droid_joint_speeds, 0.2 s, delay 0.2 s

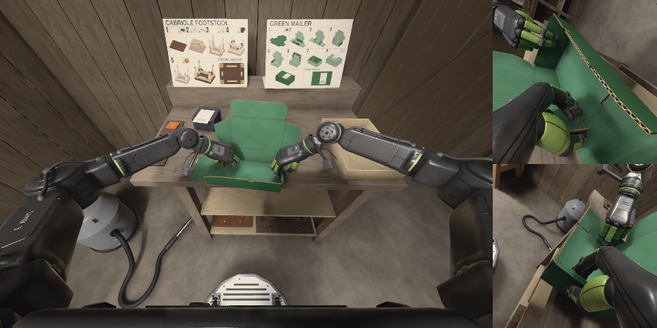R joints 76 47 -87 92 108 -56 -50, 481 -141 912, 1 0 -100, 8 100 0, 2, tips 16 45 121, 23 63 126, 6 62 125, -10 43 56, -22 41 51. L joints 68 36 -80 83 95 -45 -70, 562 79 885, 41 -6 -91, 14 99 0, 26, tips 15 -26 124, 24 -66 126, 6 -67 125, -10 -40 66, -21 -39 60. Torso joints 442. Base. Head 0 49. Camera 103 -1 1409, 66 0 -75, 0 -100 0

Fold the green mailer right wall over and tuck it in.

[0.00, 0.00, 0.00, 0.00, 0.00, 0.00, 0.00, 1.00, 0.000, 0.000, 0.000, 0.000, 0.000, 0.000, 0.000, 0.000, 0.000, 0.000, 0.000, 0.000, 0.000, 0.000, 0.000, 0.00, 0.00, 0.00, 0.00, 0.00, 0.00, 0.00, 0.82, 0.003, 0.016, 0.001, 0.000, 0.023, 0.001, 0.000, 0.015, 0.000, 0.000, 0.000, 0.000, 0.000, 0.000, 0.000, 0.000, 0.000, 0.000, 0.00, 0.00, 0.00]
